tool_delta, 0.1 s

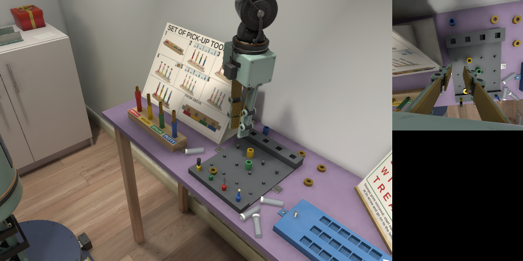R 131 539 753, -2 100 1, 45 2 -89, 34. Camera 637, 1 59 80, 100 -1 0

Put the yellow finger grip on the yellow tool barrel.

R520532525498502500500
